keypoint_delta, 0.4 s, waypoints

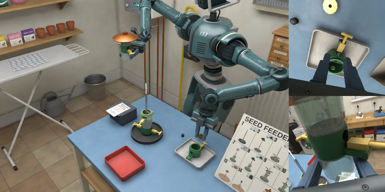R -106 551 1254, -47 18 -86, -88 0 48, 57. L 249 812 897, -12 98 -13, 76 0 -65, 27. Base. Camera 1788, -1 54 84, 100 2 0

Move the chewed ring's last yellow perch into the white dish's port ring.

R499501501495499502508499494 L424480506543500521521500455 B500500500
